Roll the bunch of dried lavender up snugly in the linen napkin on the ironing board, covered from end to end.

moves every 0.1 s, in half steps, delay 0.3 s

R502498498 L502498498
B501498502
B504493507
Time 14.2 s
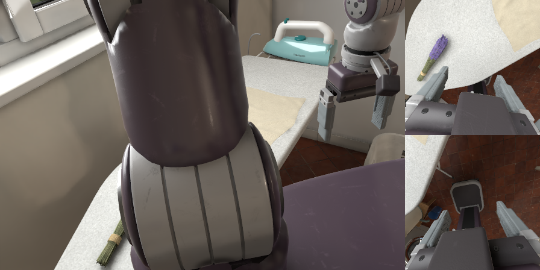C537 R553598372500600499598500518094e567479344 L477595392500600500599500517094e483487344

B508485515
B513477522
B517470529
B521463536
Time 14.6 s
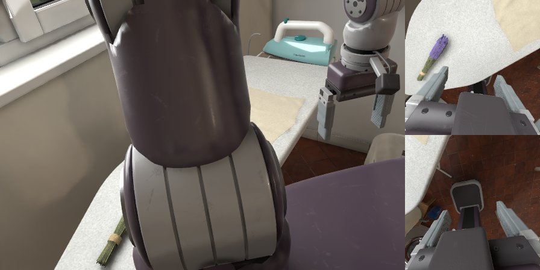C537 R553598373501600499598500519094e568479345 L477595392500600500598500518094e484487344

R502500502 B525457543
B528452548
B531448552
B534444556
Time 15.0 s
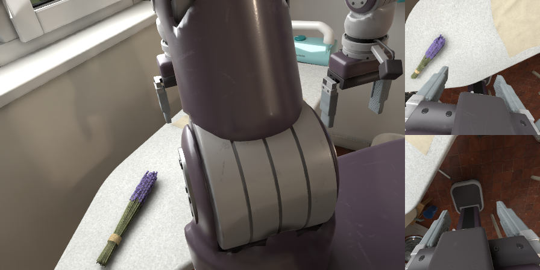C537 R558598384501600499596500528094e573479356 L480595397500600500596500527094e490487349

B536441559
B537439562
B537438563
B538438563
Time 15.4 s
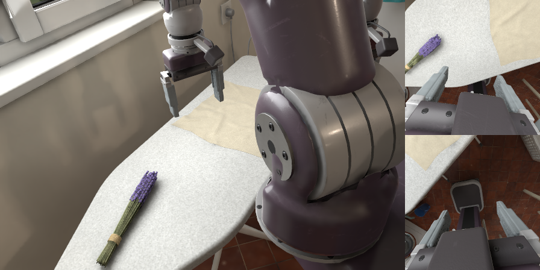C537 R561598403501600499590500543094e581479377 L482595403500600500591500542094e500487358

B537439561
B536441560
B534443558
B532446554
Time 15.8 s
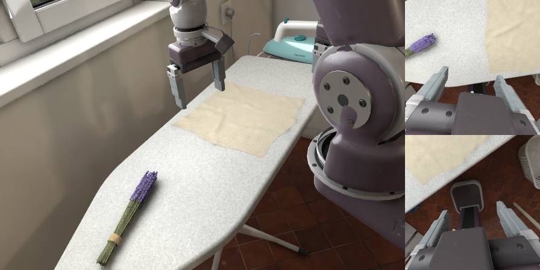C537 R562598427501600499581500559094e586479404 L484595412500600500582500558094e509488370

B529451549
B526456544
B523461538
B518468531
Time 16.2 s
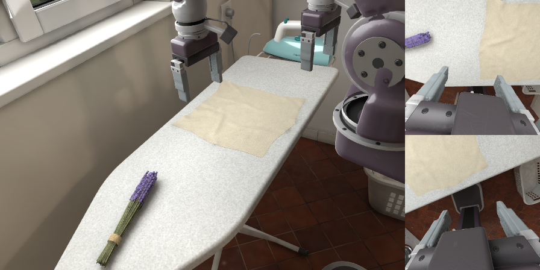C537 R558598447501600499570500571094e586479429 L484595420500600500571500570094e516487383

B514475525
B510483518
B506490510
hold
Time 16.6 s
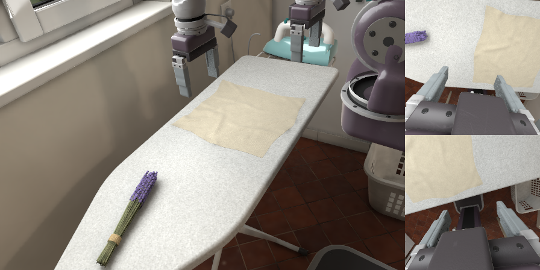C537 R554598461501600499562500578094e583479446 L483595426500600499563500578094e520487392

hold
hold
hold
hold
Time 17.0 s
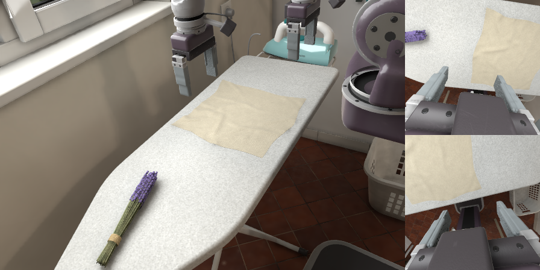C537 R553598463501600499560500580094e582479451 L483595427500600500561500579094e521487395

R493504506500494500466 L494502491500506500476
R484508512500484500500 L487506478500512500500
R469514519500472500500 L475514460500522500500
R455522528500460500500 L463520445500530500500
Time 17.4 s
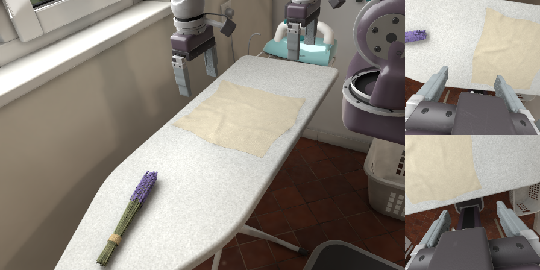C537 R553598463501600500560500580094e582479451 L483595426500600500561500579092e520487395

R443528537500450500500 L452524429500538502500
R434532543500442502500 L446528420500544502500
R430534546502438502500 L445530416500548500500
R430534546502438502500 L445530416498548500500
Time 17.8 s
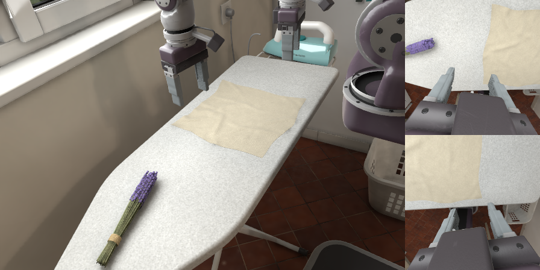C537 R545602468501600499540500592060e576483455 L476599417501600500575500567070e516489392

R432534544500438502500 L444530414498548502500
R430534546500438502500 L444530414498548502500
R431534548503438503500 L444528414498548502500
R431534548503440503500 L445528416498548502500
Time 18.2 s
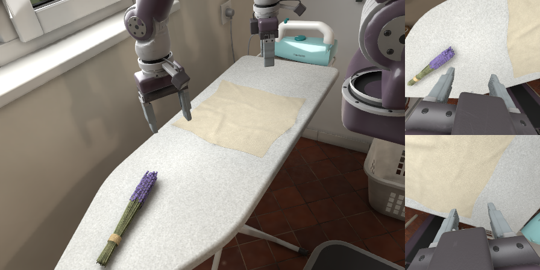C537 R530610478502600499497501600060e566493461 L464606400501600500593499537070e507494384

R430534546500440502500 L445530416500548502500
R432534546500440502500 L443530416500546502500
R439530540501444504500 L449526425498542502500
R448526536503452503500 L459520435498536502500
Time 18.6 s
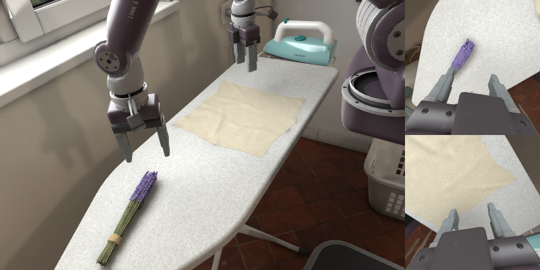C537 R515617488501600500454501589060e557506467 L452612382501600500600499503070e498501375

R463518527502466502500 L471512453498526502500
R479512517500478502500 L481508469498516502500
R492504508 L493502487498508502500
L499498496
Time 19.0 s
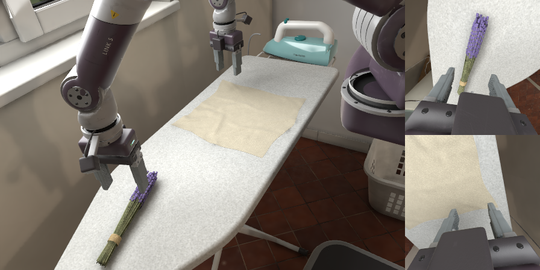C537 R503624496501600500424501565060e551520471 L442618368501600501597499475070e491509366

hold
hold
hold
hold
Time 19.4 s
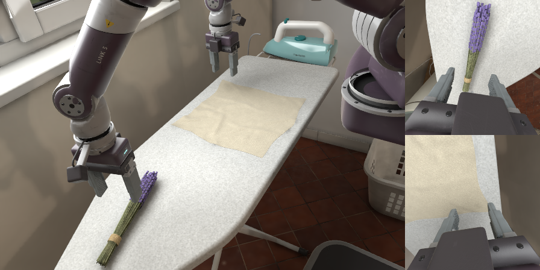C537 R500625497500600499420501560060e549525472 L440619365500600500595500469070e490512364

R502498502 L504496501
R504496501 L506496501
R504496501
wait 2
L503510503500500500490
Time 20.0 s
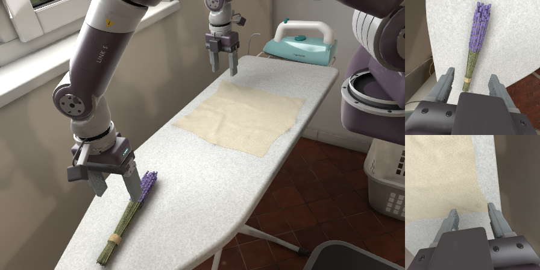C537 R500625497500600500420500560060e550525472 L440619365500600500595500470070e490511364

L503524503
L503540505
L503550505500502500500
L504554507
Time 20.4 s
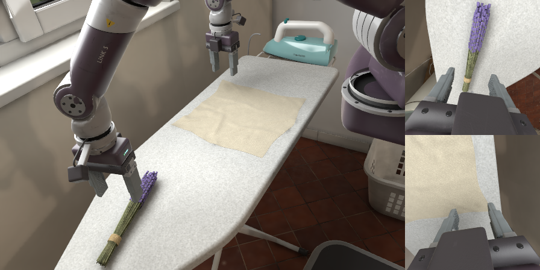C537 R500625497500600500420500560060e550524472 L440620365500600500595500470063e489512364

L504552507
L503542505
L502532502
L504522501
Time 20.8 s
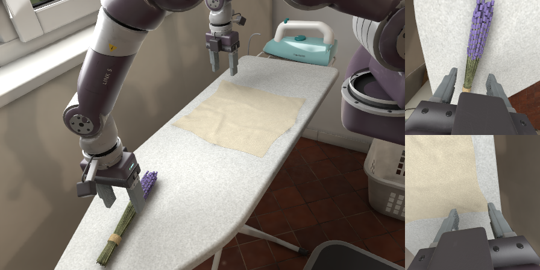C537 R500625497500600500420500560060e550524472 L440630366501600500595499469060e487520365

L504512501
L502504500
hold
hold
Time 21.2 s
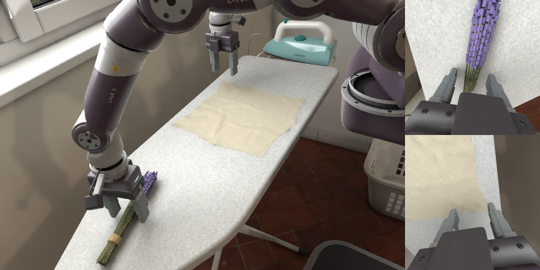C537 R500625497500600500420500560060e550524472 L440638367501600500595499469060e485526365

L502498502500500502471
hold
hold
hold
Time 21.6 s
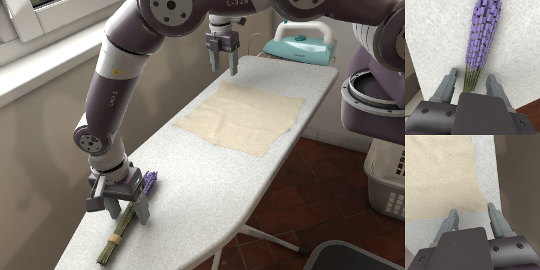C537 R500625497500600500420500560060e550524472 L440639367501600500595499469060e485527365

L504494499
L504484499
L504472501
L504456501
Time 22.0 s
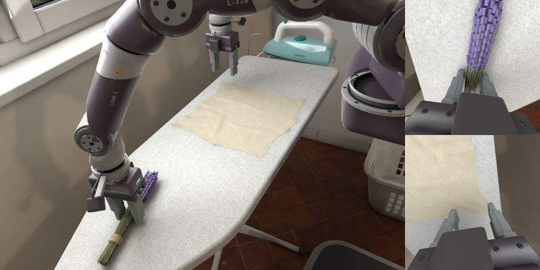C537 R500625497500600500420500560060e550524472 L440639367500600500595500469035e485527365

L502446502
L502450500
L504464499
L502480500
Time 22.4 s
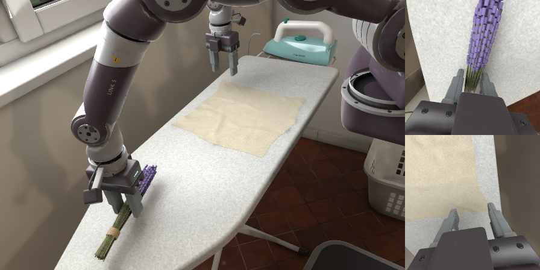C537 R500625497500600500420500560060e550524472 L440632367500600500595501469035e486522365

hold
hold
L504498501
L507496503
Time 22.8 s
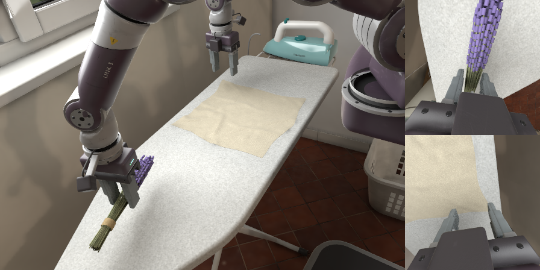C537 R500625497500600500420500560060e550524472 L440626367500600500595500469035e488517365

L516496515500502500500
L525498531500504500500
L540498553500506500500
L557498572500508500500
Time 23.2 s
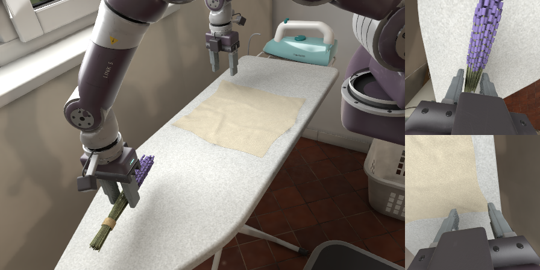C537 R500625497500600500420500560060e550524472 L441626367500600500595500469035e488517365

L565498582500510500500
L567498583500510500500
L567498583502510498500
L567498582502510498500
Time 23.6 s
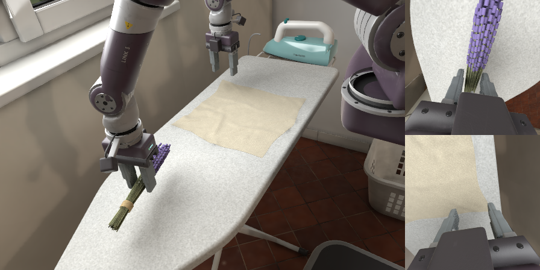C537 R500625497500600500420500560060e550524473 L450626379499600500593500464035e491513371

L567498583502510500500
L567500583502510500500
L567500583500510498500
L567500583500510498500
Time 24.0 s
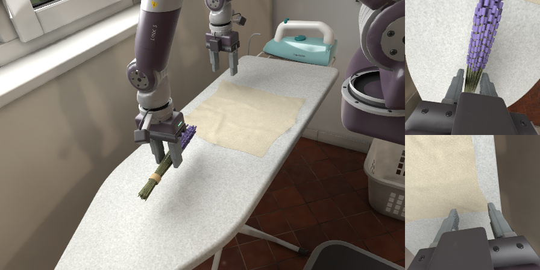C537 R500625497500600500420500560060e550524472 L463626397500600500590500457035e497509383

L567498583502510500500
L566498584502510500500
L566498584502510500500
L566500584502510498500
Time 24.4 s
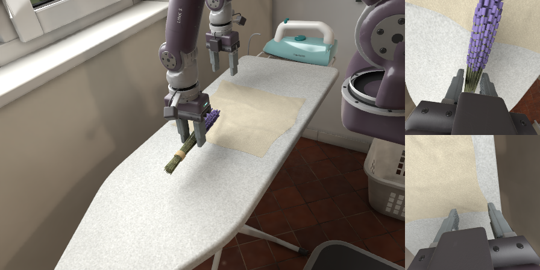C537 R500625497500600500420500560060e550524472 L477627414500600499587500451035e504507396

L566500586502510498500
L566500586502510500500
L565500582502510500500
L562506577502510500500
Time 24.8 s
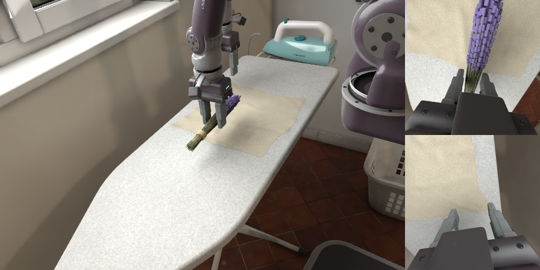C537 R501625497500600500420500560060e550524472 L491627432500600499583500445035e513507407

L553520566
L541532555502504500500
L527540537
L517540523
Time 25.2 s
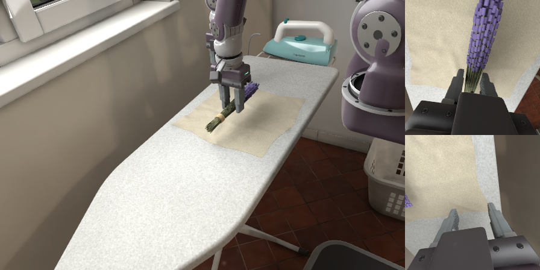C537 R501625497500600500420500560060e550524472 L504628448499600499579500439035e523510417

L508530510
L502518502502500500521
hold
hold
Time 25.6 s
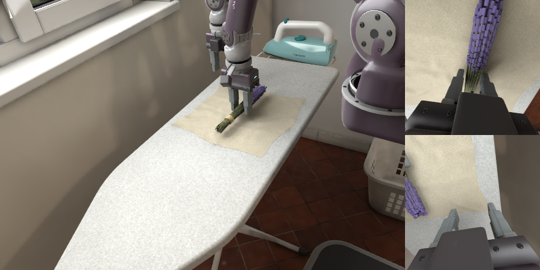C537 R501625498500600500420500560060e550524472 L509637455500600499579500438035e526518424

hold
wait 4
L500500498
L499500496
hold
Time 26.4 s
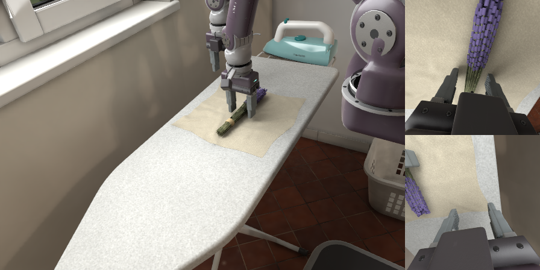C537 R501625497500600499420500560060e550524472 L509638455500600500579500438056e526520425

L502498498
hold
L502496500
L502482498
L500464498500500500504
R502500498 L487452499
